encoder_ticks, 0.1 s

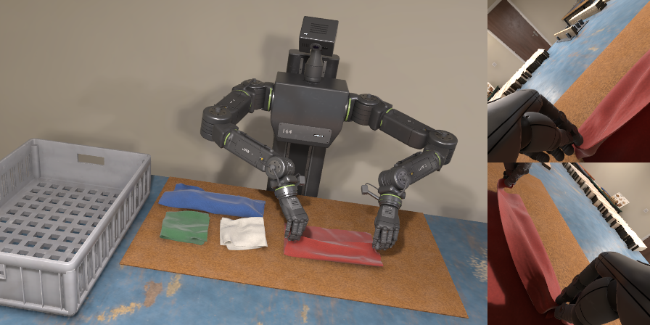R joints 86 22 -95 78 67 -44 31, 639 -1 44, 8 5 -100, 82 57 9, 0, tips 12 32 105, 17 42 105, 2 38 105, -10 39 103, -23 40 91. L joints 81 53 -90 97 49 -47 49, 630 228 48, 18 -3 -98, -97 17 -18, 0, tips 11 -47 102, 19 -39 104, 2 -38 105, -10 -38 102, -23 -40 92. Torso joints 620. Base. Camera 1856 -92 807, -91 -6 -41, -11 99 10
3026,2299,964,2931,2811,1546,2400,0,12,32,105,17,42,105,2,38,105,-10,39,103,-23,40,91,2969,2654,1023,3146,2609,1516,2611,0,11,-47,102,19,-39,104,2,-38,105,-10,-38,102,-23,-40,92,620,0,0,2048

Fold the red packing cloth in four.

3028,2329,950,3008,2765,1538,2467,0,15,56,94,16,28,99,4,33,102,-10,39,103,-23,39,91,2953,2692,1026,3219,2568,1493,2663,0,15,-61,94,16,-28,99,4,-33,103,-10,-38,102,-23,-40,92,620,0,0,2048
